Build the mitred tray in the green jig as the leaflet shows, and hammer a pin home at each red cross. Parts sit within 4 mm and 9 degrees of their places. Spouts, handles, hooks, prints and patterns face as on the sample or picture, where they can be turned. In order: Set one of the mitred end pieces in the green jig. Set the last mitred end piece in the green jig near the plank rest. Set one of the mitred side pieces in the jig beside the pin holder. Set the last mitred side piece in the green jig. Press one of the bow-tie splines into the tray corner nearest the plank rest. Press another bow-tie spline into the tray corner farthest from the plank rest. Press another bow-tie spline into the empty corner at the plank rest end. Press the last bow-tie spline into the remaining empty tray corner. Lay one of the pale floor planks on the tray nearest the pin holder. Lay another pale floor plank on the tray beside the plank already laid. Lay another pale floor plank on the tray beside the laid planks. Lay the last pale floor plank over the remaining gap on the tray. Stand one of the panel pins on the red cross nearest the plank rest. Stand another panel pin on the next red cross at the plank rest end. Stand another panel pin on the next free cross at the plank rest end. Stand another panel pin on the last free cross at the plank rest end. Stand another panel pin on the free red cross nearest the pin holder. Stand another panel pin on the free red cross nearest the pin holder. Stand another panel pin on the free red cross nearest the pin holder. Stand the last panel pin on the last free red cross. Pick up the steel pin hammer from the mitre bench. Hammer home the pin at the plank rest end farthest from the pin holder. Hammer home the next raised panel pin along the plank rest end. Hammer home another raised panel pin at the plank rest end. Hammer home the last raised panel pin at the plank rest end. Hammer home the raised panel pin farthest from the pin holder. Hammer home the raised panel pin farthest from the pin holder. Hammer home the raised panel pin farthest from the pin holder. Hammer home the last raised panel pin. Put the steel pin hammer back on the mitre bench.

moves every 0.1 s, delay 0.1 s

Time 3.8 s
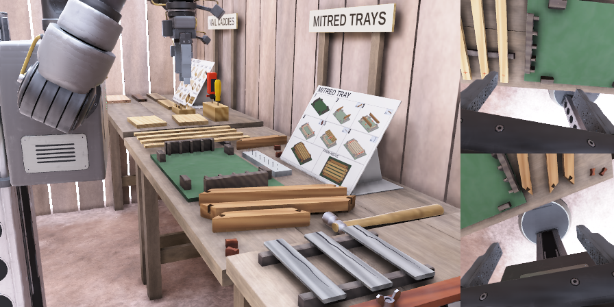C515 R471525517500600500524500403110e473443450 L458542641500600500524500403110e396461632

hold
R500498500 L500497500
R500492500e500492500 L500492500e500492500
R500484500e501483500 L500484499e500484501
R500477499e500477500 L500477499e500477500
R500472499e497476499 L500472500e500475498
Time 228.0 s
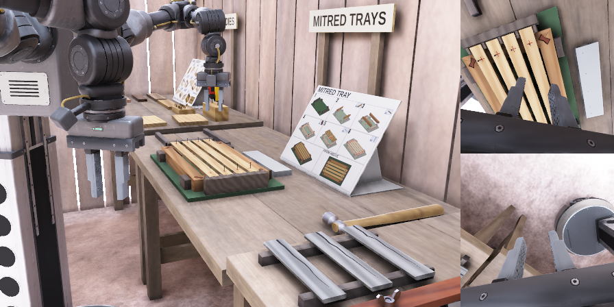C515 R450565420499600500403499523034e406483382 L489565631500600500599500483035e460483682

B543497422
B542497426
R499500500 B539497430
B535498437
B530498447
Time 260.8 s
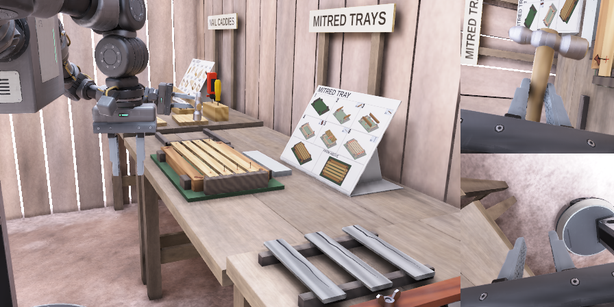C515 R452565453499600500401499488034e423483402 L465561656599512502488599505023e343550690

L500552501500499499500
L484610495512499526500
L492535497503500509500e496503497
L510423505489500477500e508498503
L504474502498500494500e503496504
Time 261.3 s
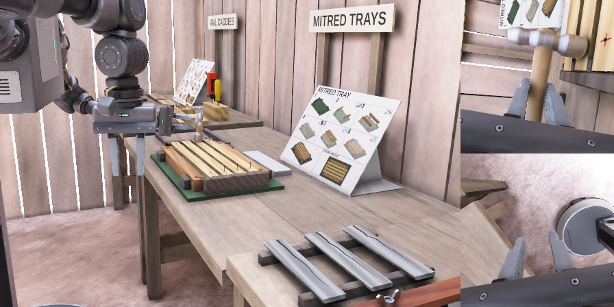C515 R452565453500600500401500488034e424483402 L466579657600509503491600503023e341561682

L488570495510500521500e496502497
L494528497503501507500e496502498
L511422506489501477500e507499502
L504471503498500493500e503495504
L486568494511500522500e496499500
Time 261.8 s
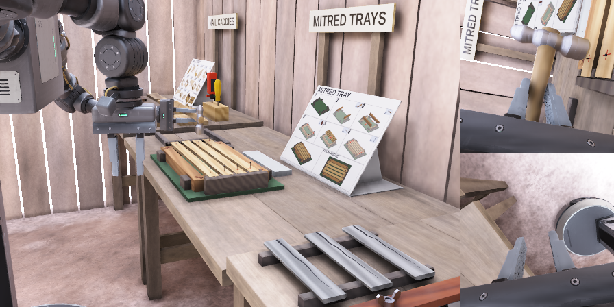C515 R452565453500600500401500488034e423483402 L468567658600498502502600499023e343560683

L484543492510501522500e495487509
L497440500500500501500e504468524
L502427502499500496500e507468523
L502462500e504486509
L500493498
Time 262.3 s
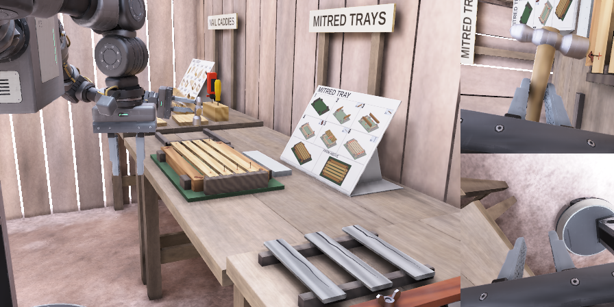C515 R452565453500600500401500488034e423483402 L465563657599512503487599506023e343550690

hold
L499497500
hold
L504494501498500496500
L528476512491500483500
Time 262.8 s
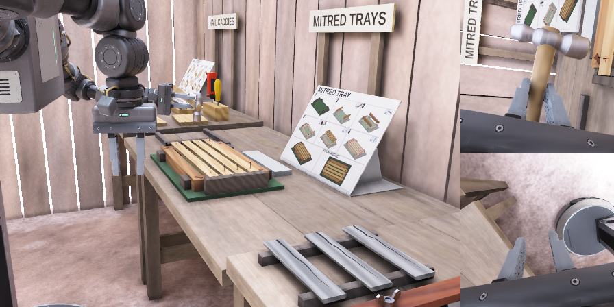C515 R452565453499600500401499488034e423483402 L465562657599512503488599506022e343550690

L546472521487500475500
L527541513499500499500e516525483
L495606499512500525500e498511491
L493535497504500508500e496502498
L509424505489500477500e509500500
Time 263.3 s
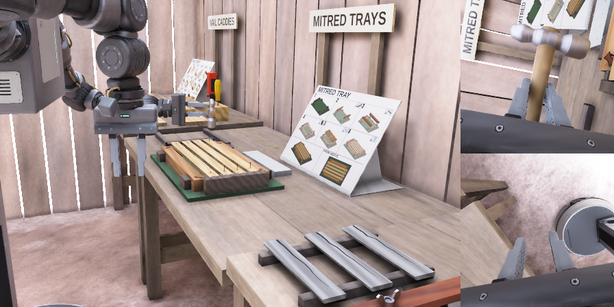C515 R452566453499600500401499488034e423483402 L476576661600510502490599504022e349560684

L503475502498500494500e503497503
L487573494510500521500e493501499
L494531497503501507500e495503498
L511425507488500477500e508501499
L504473503498500494500e503496503
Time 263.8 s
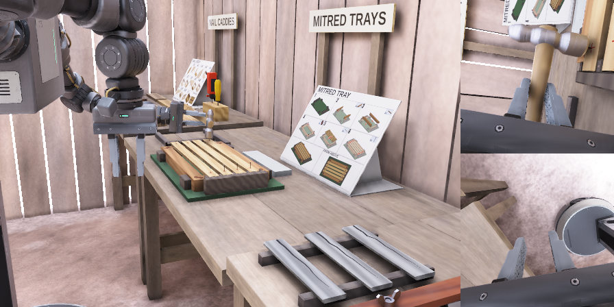C515 R452566453499600500401499488034e423483402 L475577661600507503493600503023e348561683

L486571493511500521500e494501499
L493530496504501507500e495503498
L512425507488500477500e508501499
L505473503497500494500e503496503
L486571494510500521500e494501499
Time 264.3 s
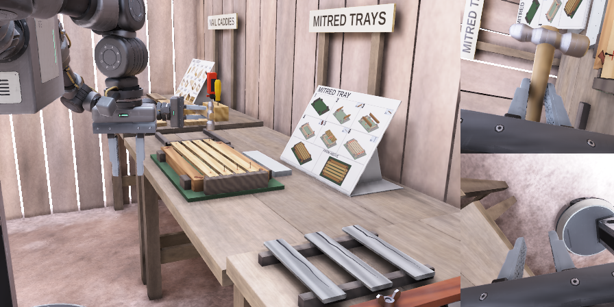C515 R452565453500600500401500488034e423483402 L477565663600496503504600498023e350560684

L492532496504501507500e494502498
L512424507488500477500e508501499
L504474503497500494500e503497503
L486571494510500521500e494501499
L493530496504501507500e495502498
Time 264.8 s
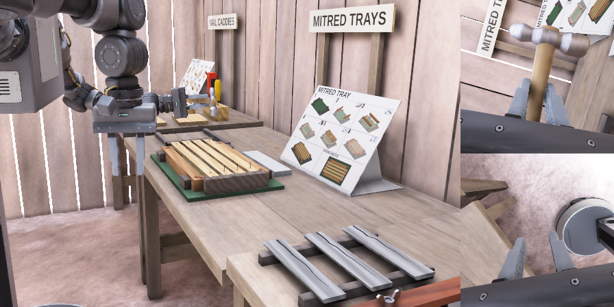C515 R452565453499600500401499488034e423483402 L478564663600496503504600497022e350559684

L512423507489500477500e508500499
L504474503498500494500e503497503
L486572494510500521500e494501499
L493531496503501507500e495503498
L512423507488500477500e508500500
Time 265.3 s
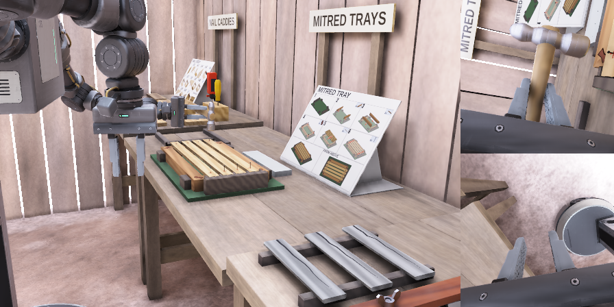C515 R452566452499600500401499488034e423483402 L475579661599510503490599505022e348560684

L505473504498500494500e503495504
L486572494511500521500e494501499
L493530496504501507500e495502498
L511425506489500478500e508500500
L504474503498500495500e503496503
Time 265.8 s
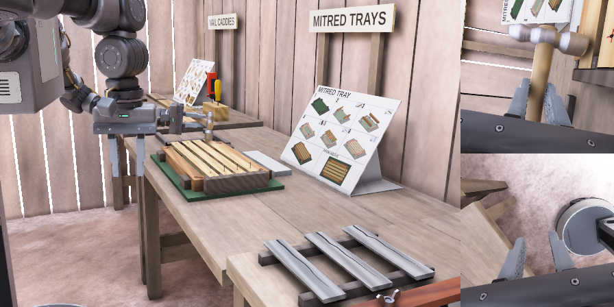C515 R452566452499600500401499488034e423483402 L475578662600507503493600502023e348561683

L486571494510500520500e494501499
L493532496503501507500
L512424507488500477500
L505474503498500494500
L486570494510500521500
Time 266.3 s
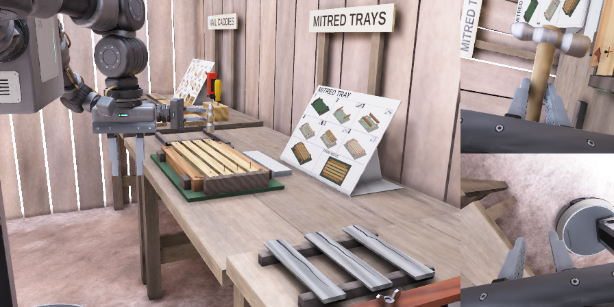C515 R452565453500600500401500488034e423483402 L477567663600496503504600497023e349560684

L492530496504501507500
L511423507488500477500e508499501
L505471503497500493500e504494505
L486569493511500522500
L484542491511501521500
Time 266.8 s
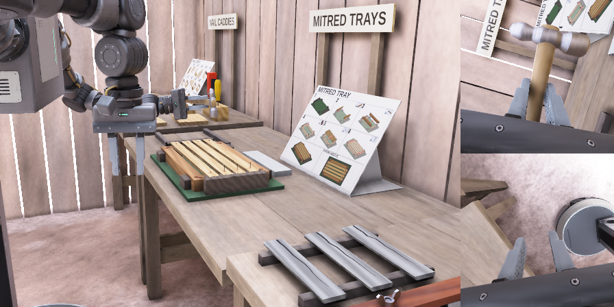C515 R452565453500600500401500488034e423483402 L477565664600495503505600497022e350559684

L497440499500500501500
L503426500499501496500
L502462499
hold
hold
